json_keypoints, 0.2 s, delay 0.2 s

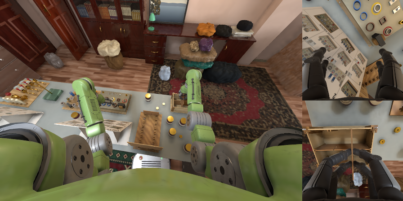R 585 -263 151, 2 1 -100, 9 100 1, 0, tips 18 -7 146, 18 6 146, -18 6 146, -18 -7 145. L 428 352 219, 0 0 -100, 67 -74 0, 126, tips 18 74 147, 18 -74 147, -18 -74 147, -18 74 147. Base. Camera 102 1 871, 52 1 -85, 2 -100 0
{"right": {"points": [582.8, -264.1, 270.6, 583.8, -273.4, 150.5, 585.6, -253.5, 150.7], "thumb": [18.4, -6.9, 145.7], "index": [18.4, 5.6, 145.8], "middle": [-18.4, 5.8, 145.7], "ring": [-18.4, -6.8, 145.3]}, "left": {"points": [428.0, 351.3, 339.2, 477.5, 297.7, 219.1, 378.9, 405.6, 219.2], "thumb": [18.4, 74.0, 146.6], "index": [18.4, -74.1, 146.5], "middle": [-18.4, -74.1, 146.5], "ring": [-18.4, 74.1, 146.5]}, "base": [0.0, 0.0, 0.000]}

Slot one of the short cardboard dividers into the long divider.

{"right": {"points": [587.8, -264.9, 268.1, 586.4, -274.3, 148.1, 588.5, -254.3, 148.2], "thumb": [18.4, 13.9, 133.7], "index": [18.4, -24.4, 125.9], "middle": [-18.4, -23.5, 127.4], "ring": [-18.4, 22.3, 127.3]}, "left": {"points": [428.2, 351.4, 339.0, 477.7, 297.7, 219.0, 379.1, 405.6, 219.1]}, "base": [0.1, 0.0, 0.000]}
